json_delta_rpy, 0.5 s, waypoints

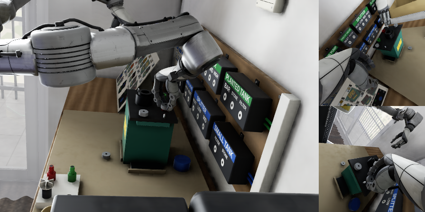R 701 -95 248, 11 15 -98, -50 86 7, 19, tips 16 33 134, 26 68 135, 6 69 135, -11 47 60. L 569 271 315, -7 5 -100, -82 56 9, 38, tips 14 -24 134, 26 -78 136, 6 -78 136, -11 -44 71. Base. Camera 516 -941 623, 18 90 -40, 98 -13 14

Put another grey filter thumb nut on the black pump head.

{"right": {"position": {"x": 2.0, "y": -1.0, "z": -9.5}, "rotation": {"roll": -0.2, "pitch": -0.2, "yaw": -0.7}, "grip": 0.05, "thumb": {"thumb_x": -0.9, "thumb_y": 10.6, "thumb_z": -3.0}, "index": {"index_x": -1.0, "index_y": -4.0, "index_z": -1.0}, "middle": {"middle_x": 0.0, "middle_y": -4.9, "middle_z": -0.9}, "ring": {"ring_x": 0.0, "ring_y": 0.1, "ring_z": 0.0}}, "left": {"position": {"x": 0.6, "y": 0.2, "z": -0.5}, "thumb": {"thumb_x": -0.1, "thumb_y": -0.1, "thumb_z": 0.0}, "index": {"index_x": 0.0, "index_y": -0.5, "index_z": -0.2}, "middle": {"middle_x": 0.0, "middle_y": -0.1, "middle_z": 0.0}, "ring": {"ring_x": 0.0, "ring_y": -0.1, "ring_z": -0.1}}}
